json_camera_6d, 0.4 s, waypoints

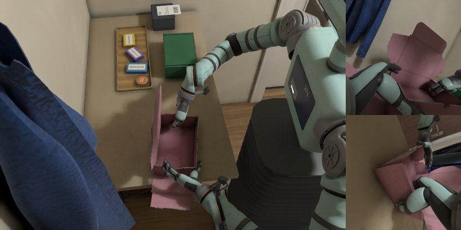R 2 25 1214, -43 42 80, -13 85 -51, 6, tips 11 30 103, 17 48 105, 4 49 104. L 33 160 1071, -10 -64 76, 98 6 18, 81, tips 16 20 98, 18 -99 99, 3 -99 100. Base. Camera 1881, -1 -59 -80
{"right": {"position": [0.002, 0.025, 1.214], "rotation": [0.896, 0.322, 0.306, -0.129, 0.848, -0.514], "gripper": 0.006, "thumb": [0.011, 0.030, 0.103], "index": [0.017, 0.048, 0.105], "middle": [0.004, 0.049, 0.104]}, "left": {"position": [0.033, 0.160, 1.071], "rotation": [0.160, -0.764, -0.625, 0.982, 0.057, 0.182], "gripper": 0.081, "thumb": [0.016, 0.020, 0.098], "index": [0.018, -0.099, 0.099], "middle": [0.003, -0.099, 0.100]}, "base": [0.000, 0.000, 0.000]}

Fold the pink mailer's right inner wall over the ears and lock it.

{"right": {"position": [0.002, 0.025, 1.214], "rotation": [0.896, 0.321, 0.306, -0.128, 0.849, -0.513], "gripper": 0.000, "thumb": [0.013, 0.037, 0.101], "index": [0.017, 0.044, 0.103], "middle": [0.004, 0.048, 0.104]}, "left": {"position": [0.032, 0.159, 1.070], "rotation": [0.151, -0.763, -0.628, 0.983, 0.050, 0.176], "gripper": 0.081, "thumb": [0.016, 0.020, 0.098], "index": [0.018, -0.099, 0.099], "middle": [0.001, -0.098, 0.100]}, "base": [0.000, 0.000, 0.000]}
